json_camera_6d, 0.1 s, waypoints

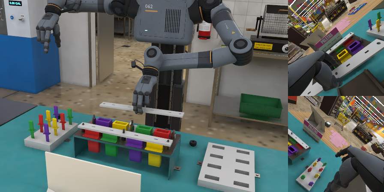R -379 -200 1209, -4 94 35, -25 33 -91, 71, tips 17 -13 122, 29 105 124, 6 44 75, -13 40 67. L -14 50 1202, -3 94 35, 32 -32 89, 30, tips 16 -22 123, 25 -69 125, 6 -69 125, -13 -42 57. Base. Camera 622, 4 -94 -35
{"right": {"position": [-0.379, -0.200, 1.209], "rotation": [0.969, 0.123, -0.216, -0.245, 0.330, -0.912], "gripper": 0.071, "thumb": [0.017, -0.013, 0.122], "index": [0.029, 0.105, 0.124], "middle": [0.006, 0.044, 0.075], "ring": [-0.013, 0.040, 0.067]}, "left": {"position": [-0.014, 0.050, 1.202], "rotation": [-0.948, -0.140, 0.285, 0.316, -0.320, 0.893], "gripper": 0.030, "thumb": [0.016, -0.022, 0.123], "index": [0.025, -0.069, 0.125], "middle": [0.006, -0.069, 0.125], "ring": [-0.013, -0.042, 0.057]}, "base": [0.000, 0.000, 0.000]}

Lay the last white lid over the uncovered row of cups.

{"right": {"position": [-0.378, -0.200, 1.209], "rotation": [0.969, 0.123, -0.216, -0.245, 0.330, -0.912], "gripper": 0.071, "thumb": [0.017, -0.013, 0.122], "index": [0.029, 0.106, 0.124], "middle": [0.006, 0.044, 0.076], "ring": [-0.013, 0.040, 0.066]}, "left": {"position": [-0.036, 0.044, 1.136], "rotation": [-0.946, -0.144, 0.292, 0.324, -0.316, 0.892], "gripper": 0.015, "thumb": [0.019, -0.050, 0.115], "index": [0.025, -0.053, 0.121], "middle": [0.006, -0.054, 0.119], "ring": [-0.013, -0.041, 0.057]}, "base": [0.000, 0.000, 0.000]}
